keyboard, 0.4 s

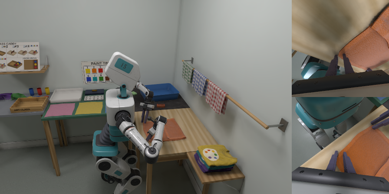R 47 1006 1304, -33 88 34, 62 -7 78, 22. L 4 1006 1548, -18 88 -44, 86 -7 -51, 21. Base. Camera 1024, 1 44 90, 100 -2 0

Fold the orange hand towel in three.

R> d4 f1 w4 i1 x12 L> d5 f1 s3 x12
